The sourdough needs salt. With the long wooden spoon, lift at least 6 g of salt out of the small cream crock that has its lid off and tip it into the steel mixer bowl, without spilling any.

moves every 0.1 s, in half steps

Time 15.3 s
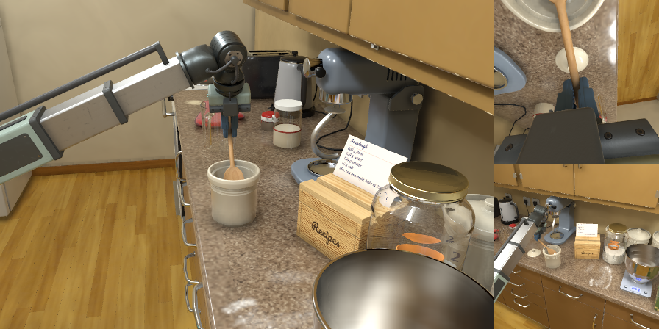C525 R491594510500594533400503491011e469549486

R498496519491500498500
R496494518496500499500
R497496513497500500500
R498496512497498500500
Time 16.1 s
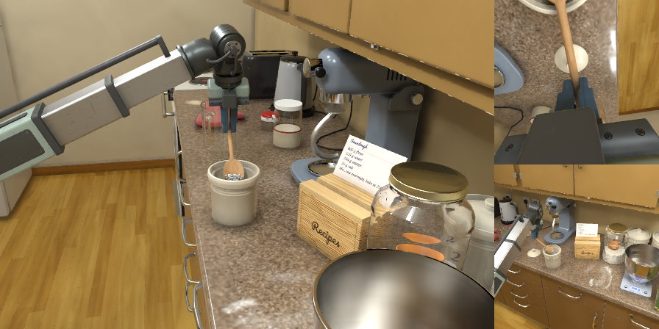C525 R491593516501597524401503489011e468547495

R495504506488498498500
R495508506487498500500
R495510506486496499500
R492514507484494498500
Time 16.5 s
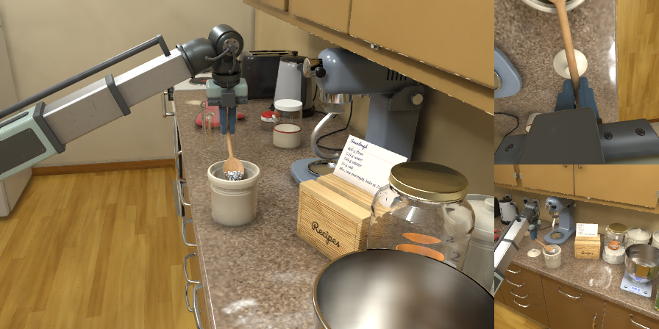C525 R489595517501599514401503487011e467548501

R489514507481494495500
R489516504480492497500
R486516504478490495500
R487518500478490495500
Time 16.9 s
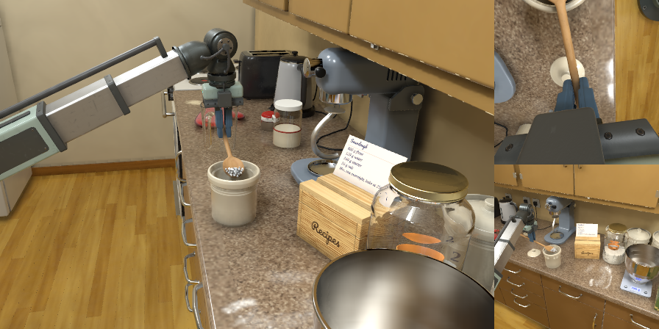C525 R487598518503600501402503481011e464550508

R484518500478490495500
R486518499478490495500
R487518497477490494500
R487518494477488494500
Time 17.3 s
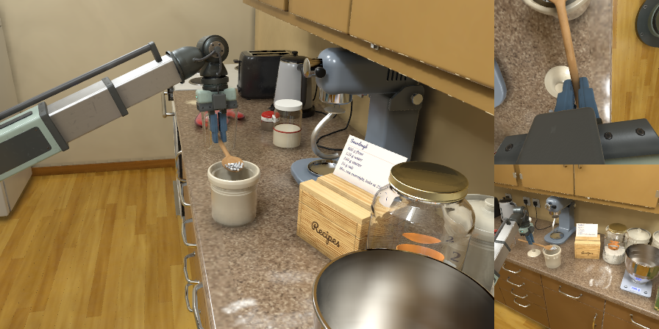C525 R484603517508598483404503472011e459554516

R486516492478488493500
R487516490476488491500
R487516487476488491500
R487516487476488491500
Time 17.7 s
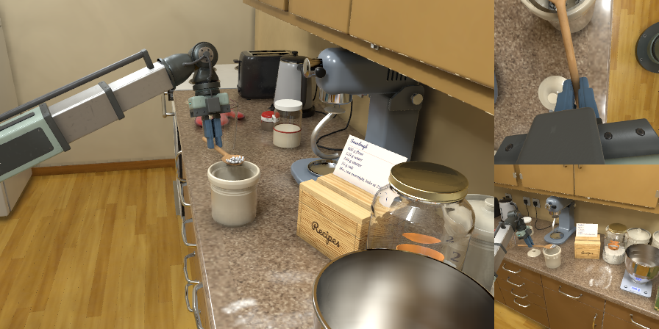C525 R481606515515594468407503463011e453560522

R490514487479490491500
R494510488482492491500
R495506491487494494500
R497504495492496497500
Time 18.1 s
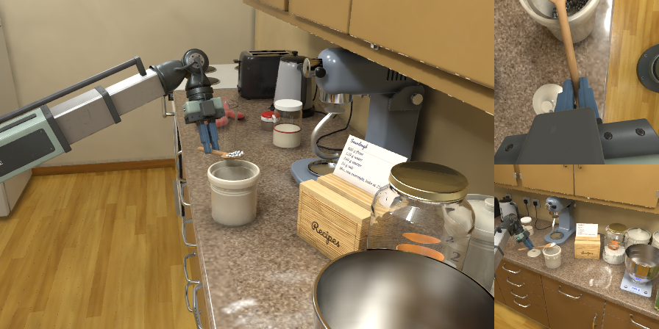C525 R480608513522588459409503458011e447565525

hold
hold
hold
hold
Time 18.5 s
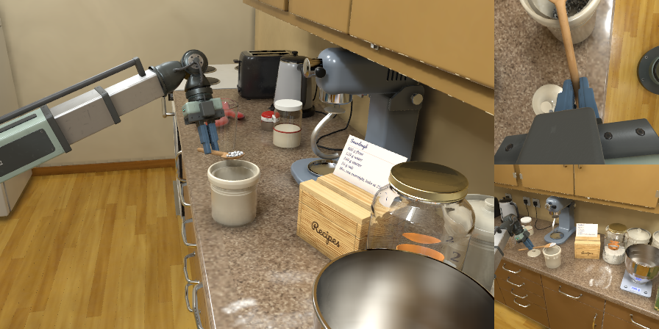C525 R480608513523588459410503457011e446565525

hold
hold
hold
hold
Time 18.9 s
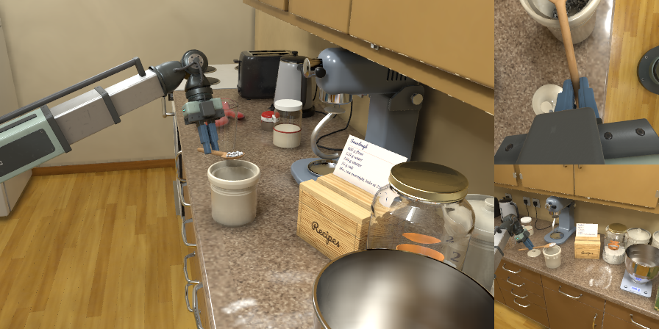C525 R480608513523588459410503457011e446565525

hold
hold
hold
hold
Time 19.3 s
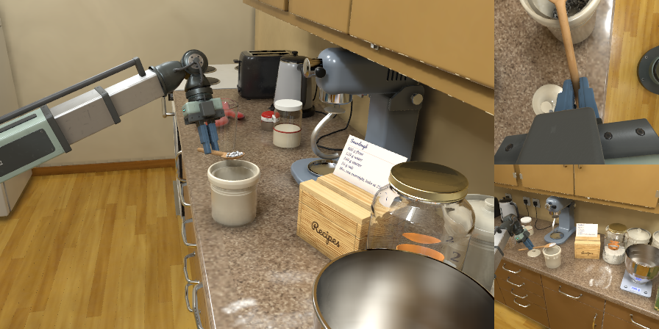C525 R480608513523588459410503457011e446565525

hold
R505496491
R509490482502500501500
R515484468503502502500
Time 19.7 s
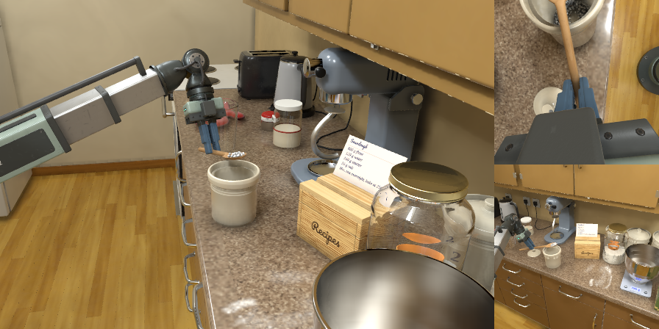C525 R481607510522589459410503458011e447564523

R521478458506502502500
R528472446508502503500
R534466432508502503500
R538464423508502503500
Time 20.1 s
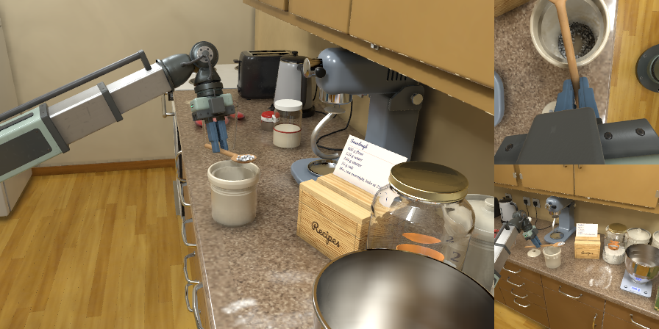C525 R487601498519591464409503459011e453558512

R542462416508504503500
R544462412508504503500
R544466412506504502500
R544470410504502501500
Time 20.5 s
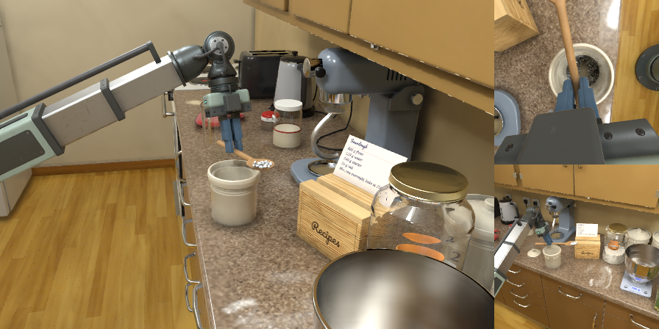C525 R496593480516594469408503462011e463550494

R545472411504502501500
R545474411502504501500
R548476408502504501500
R548478411500504500500
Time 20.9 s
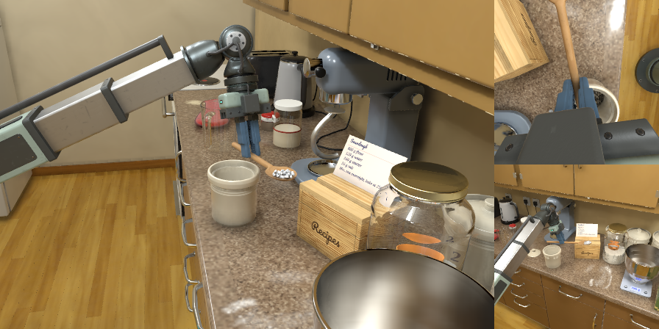C525 R505588461515595471407503464011e473545477

R551476407500504500500
R549478409500504500500
R548480408500504500500
R547482409500504500500
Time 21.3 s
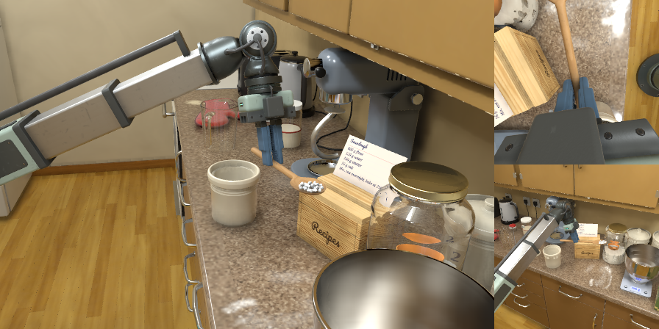C525 R516584442514595471406503467011e484540459

R547482409500504500500
R544486407
R540488404502502501500
R539492403
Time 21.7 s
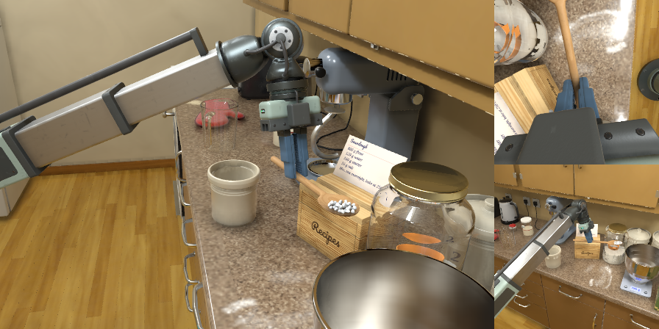C525 R524581422512595472405503468011e493537442

R539494403503500500500
R534496407504500501500
R527496414504500501500
R524496427504500501500
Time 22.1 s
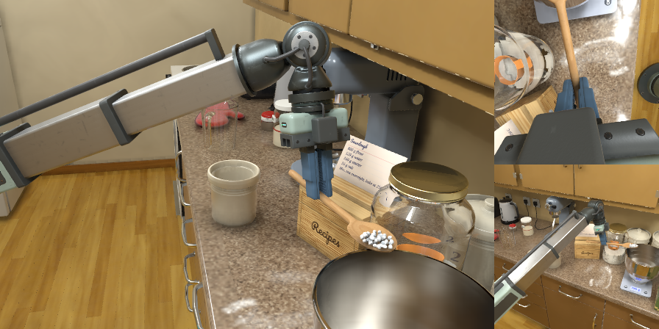C525 R530580405512596475405503468011e501535423

R518498442
R514498457502500501500
R510500472
R506500487
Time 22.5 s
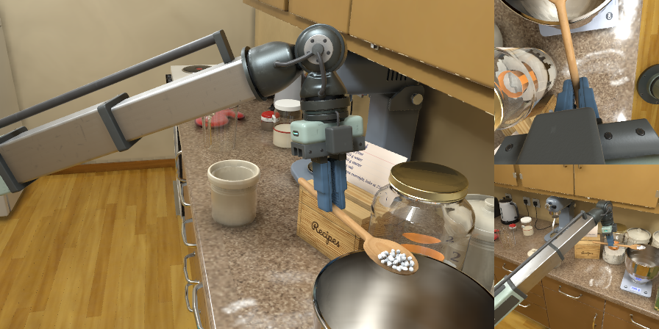C525 R534580395511597477405503468011e505534413

hold
R498498499
hold
hold
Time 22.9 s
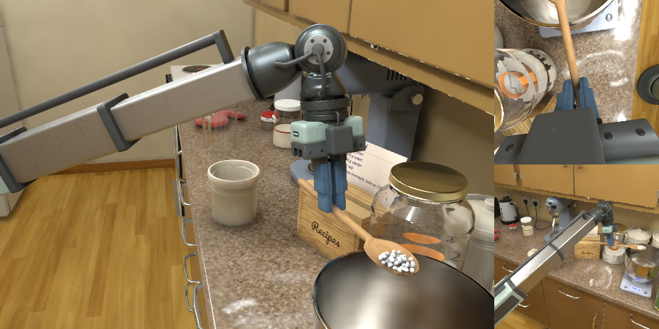C525 R534580395511597477405503468011e505534413

hold
R500496500506500499500
R501494498512500497500
R502488494519500495500
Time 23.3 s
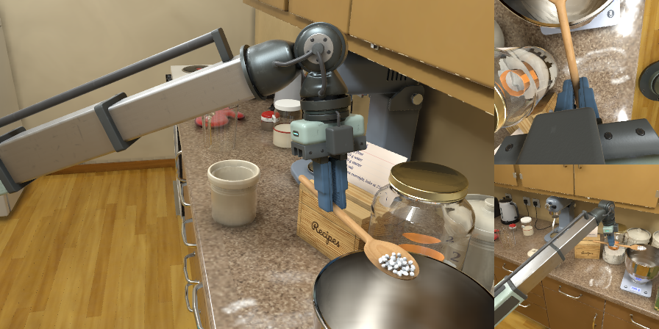C525 R534580394512597481405505469011e504533411

R505484494525500494500
R505480491533502493500
R506480487536502493500
R507478485536502493500
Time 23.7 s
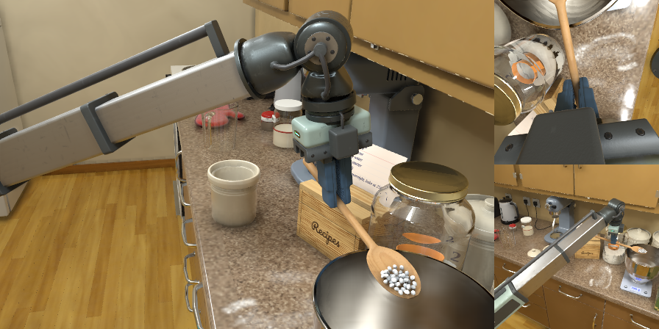C525 R535576393516599502405516472011e503529398

R508478483537504491500
R507476482538506494500
R508476481538506494500
R509478479537508496500
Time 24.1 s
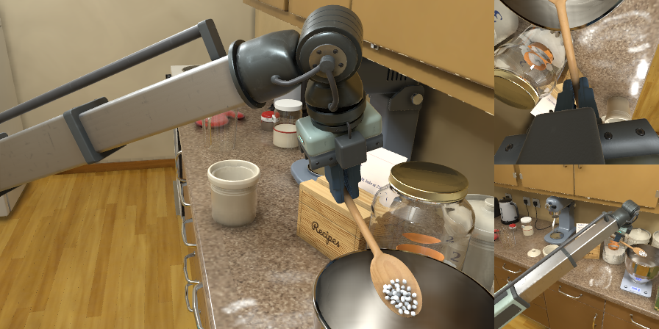C525 R536571389522594527406527481011e502527382

R509480476538508497500
R510480475538508497500
R510480472538510497500
R511480470537510499500
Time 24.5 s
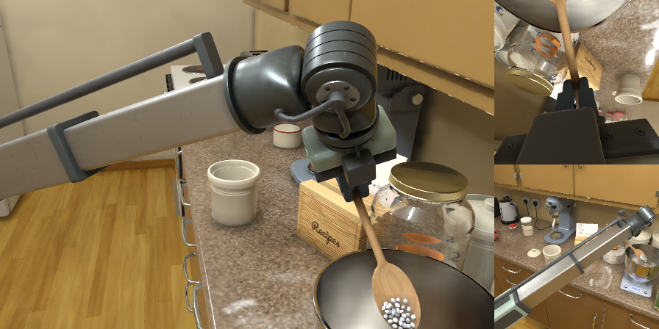C525 R538566383527581553406533498011e502529365

R512482466537510499500
R513486464536512500500
R514490463537512501500
R514492463534510502500
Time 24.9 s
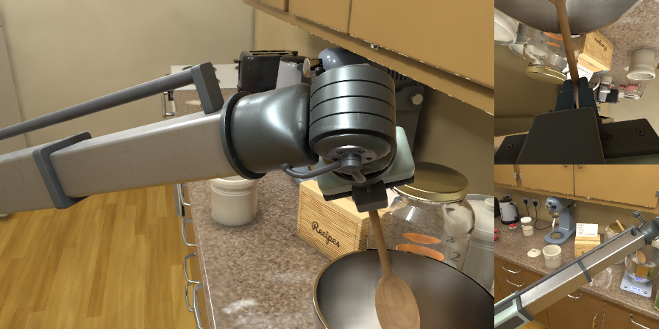C525 R541564376531565570406531513011e502534349

R512494466530510504500
R508496473523508503500
R508498483514504501500
R505498491507502501500
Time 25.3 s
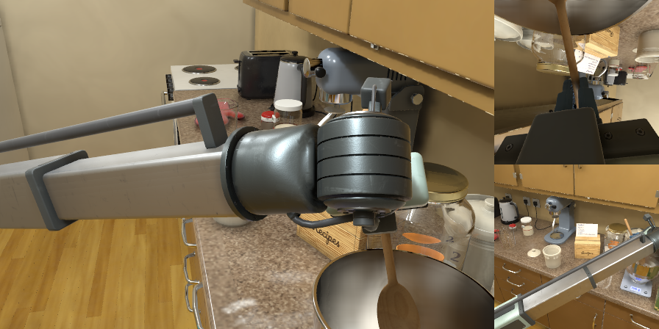C525 R543563371534554577406527522011e503539339

hold
hold
R497494510492500497500
R494488523484500495500
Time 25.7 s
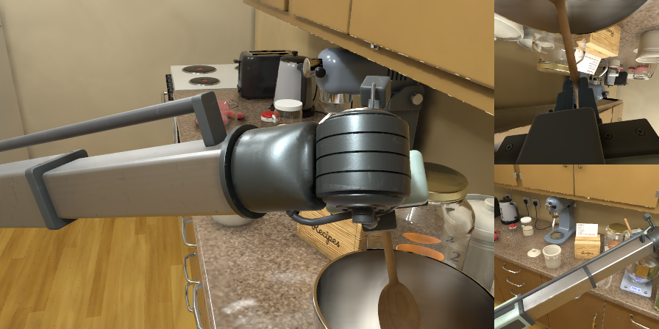C525 R543562372535556575407529521011e503539340

R486480543473500492500
R482476558466500488500
R477474574456500485500
R470480586447500483500
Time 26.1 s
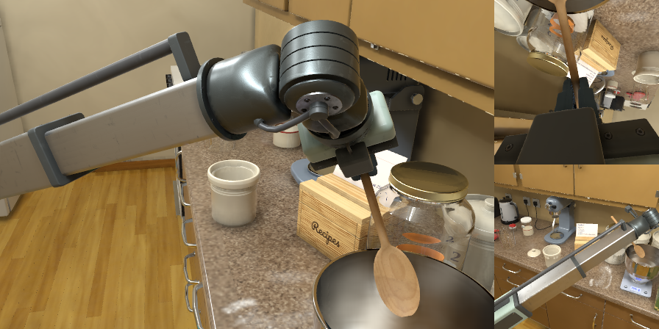C525 R539557385540571558410541512011e497528358

R465496592442500482500
R462514593443498485500
R459530580445492502500
R458540566448486520500
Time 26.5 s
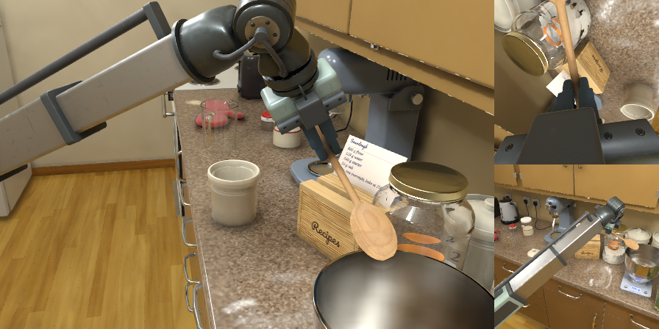C525 R531561402541587527411545490011e486522391

R462546551454486535500
R460548547456488542500
R457558550458492543500
R452568554460498537500
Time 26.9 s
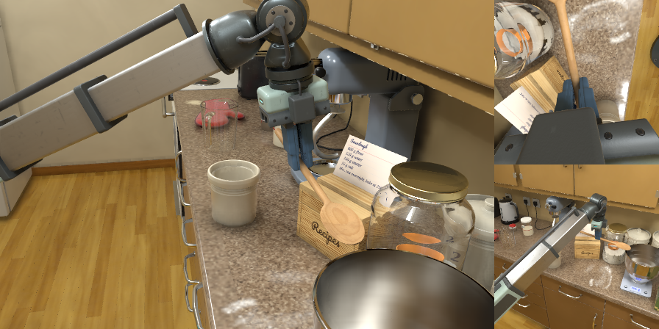C525 R522572413514599500404513474011e492525414

R453582559469502524500
R455592564478506508500
R463606560486508499500
R468612553490508497500
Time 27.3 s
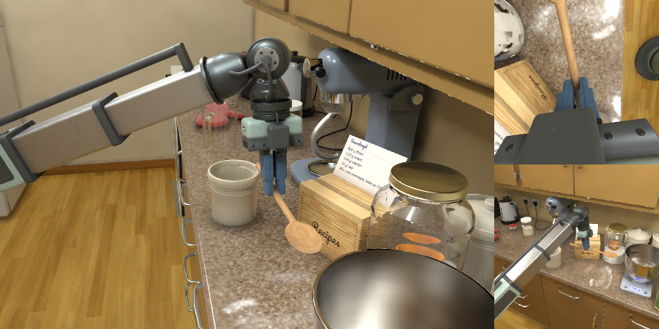C525 R514592425507598484403503477011e487542435

R478616541494506498500
R482618532498504499500
R488612521501504498500
R492602514
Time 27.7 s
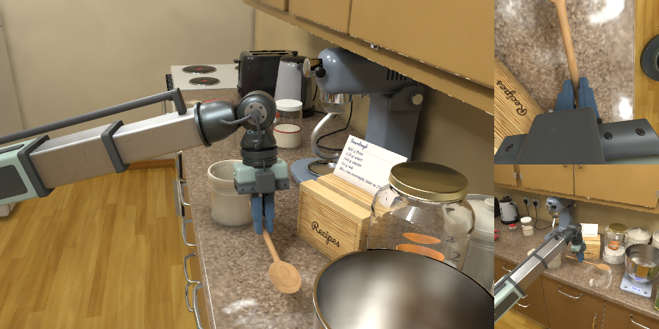C525 R510616432507598482402504480011e482564443

R495586506
R499574502
R500556500
R500542500
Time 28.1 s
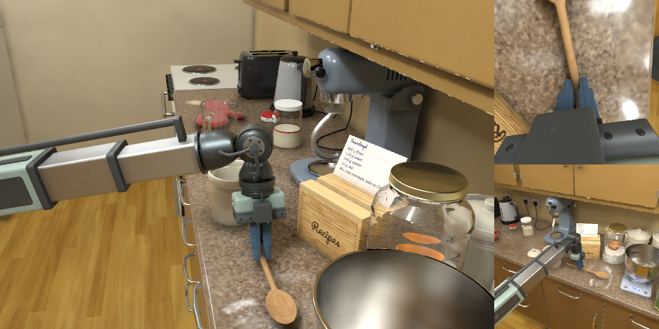C525 R510629432507598483402504480011e481578443

R500528500
R500520500
R500510500
hold
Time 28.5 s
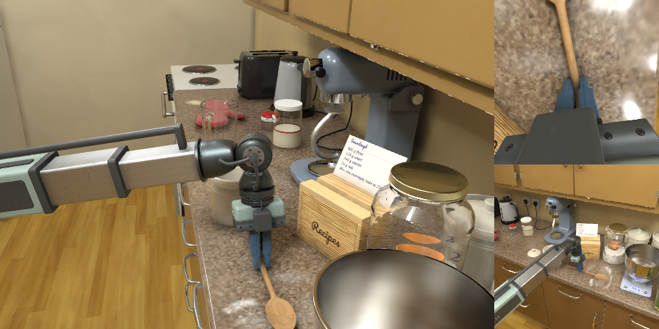C525 R510634432507598482402504480011e481582443

hold
R500500500500500500520
hold
hold
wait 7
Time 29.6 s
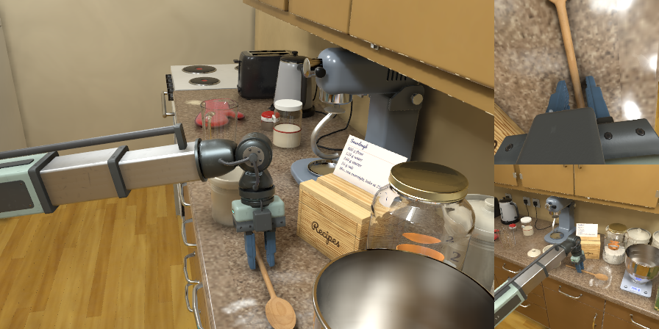C525 R510634432507598482402504480031e481582443

hold
hold
R500494500500500500540
R500480500500500500540
R500460500500500500540
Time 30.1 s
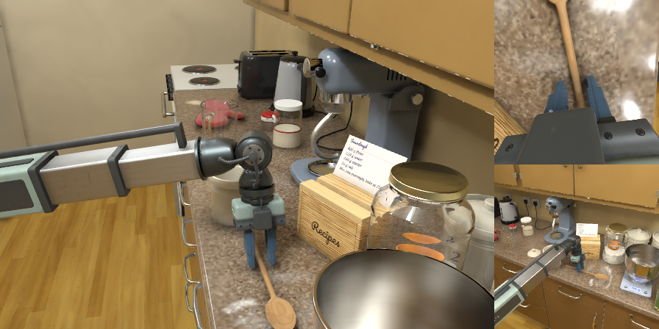C525 R510633432507598482402504480031e481581443

R500436500499500502540
R496418499497500500540
R487408500496500499540
R477408500494500498540
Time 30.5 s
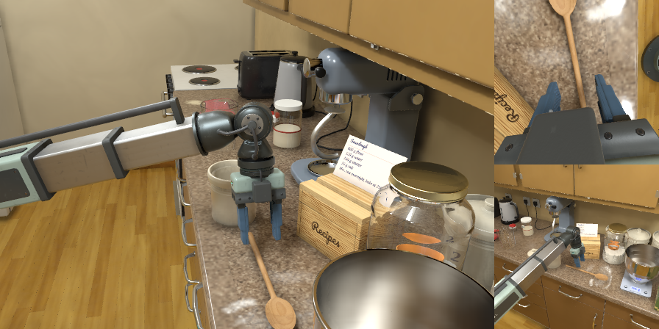C525 R509617432508598481402504480057e480567444

R470416502491500498538
R470432502490500500500
R478452503493500499500
R487474500496500499500
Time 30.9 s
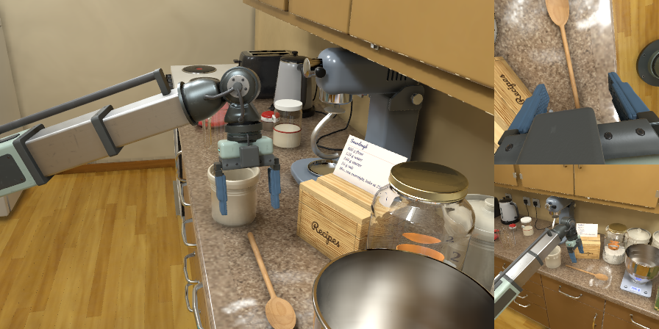C525 R504603432508597476402503480088e475555447

R494490501
hold
hold
hold
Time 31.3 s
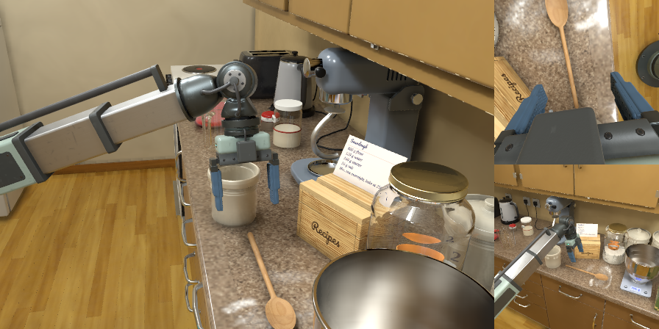C525 R502601433509596474402504480094e474554448

hold
hold
hold
hold
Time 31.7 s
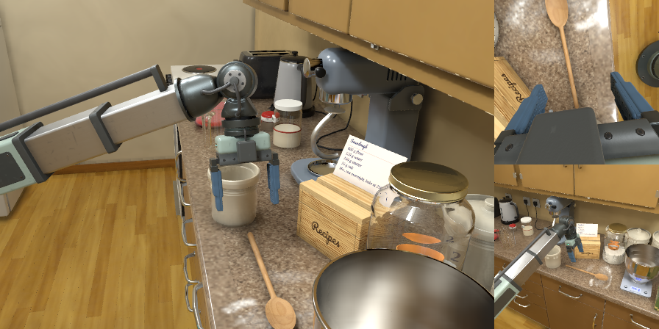C525 R502601432509596474402504480094e474554448

hold
hold
hold
hold
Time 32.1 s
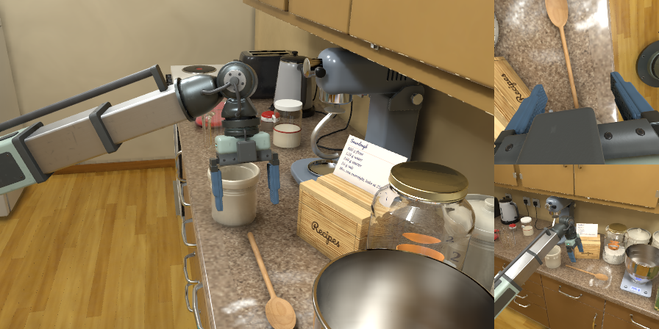C525 R502601432509596474402504480094e474554448

done
